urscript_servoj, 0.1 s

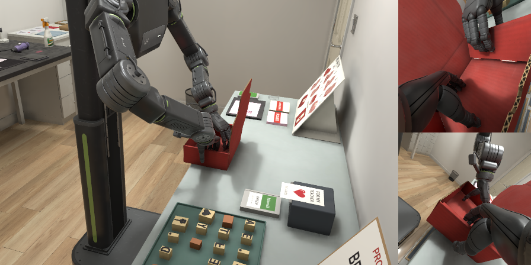R joints 53 54 -100 103 -75 26 113, 357 -124 839, 0 13 -99, 1 99 13, 41, tips 13 14 104, 18 67 105, 4 67 105, -11 66 102, -23 68 92. L joints 23 31 -75 109 0 -61 56, 368 21 814, 0 0 -100, -90 44 0, 66, tips 12 0 105, 18 -80 106, 3 -77 104, -10 -81 102, -23 -81 89. Torso joints 834. Base. Camera 589 -1135 1430, -22 87 -44, 96 27 5
servoj([0.9226, 0.9370, -1.7372, 1.7922, -1.3148, 0.4617, 1.9693]) # right
rq_move(126) # right
set_thumb([0.013, 0.014, 0.104]) # right
set_index([0.018, 0.067, 0.105]) # right
set_middle([0.004, 0.067, 0.105]) # right
set_ring([-0.011, 0.066, 0.102]) # right
set_little([-0.023, 0.068, 0.092]) # right
servoj([0.3975, 0.5410, -1.3075, 1.8957, 0.0012, -1.0675, 0.9689]) # left
rq_move(46) # left
set_thumb([0.012, 0.000, 0.105]) # left
set_index([0.018, -0.080, 0.106]) # left
set_middle([0.003, -0.077, 0.104]) # left
set_ring([-0.010, -0.081, 0.102]) # left
set_little([-0.023, -0.081, 0.089]) # left
set_torso([0.834])
set_base([0.000, 0.000, 0.0000])

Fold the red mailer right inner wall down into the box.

servoj([1.0236, 0.8706, -1.8354, 1.7803, -1.5103, 0.4929, 2.2016]) # right
rq_move(132) # right
set_thumb([0.013, 0.013, 0.104]) # right
set_index([0.018, 0.065, 0.105]) # right
set_middle([0.004, 0.064, 0.106]) # right
servoj([0.3909, 0.5392, -1.3110, 1.8750, -0.0052, -1.0497, 0.9730]) # left
rq_move(36) # left
set_thumb([0.012, 0.001, 0.105]) # left
set_index([0.017, -0.080, 0.105]) # left
set_middle([0.003, -0.080, 0.106]) # left
set_little([-0.023, -0.082, 0.090]) # left
set_torso([0.833])
set_base([0.000, 0.000, -0.0001])
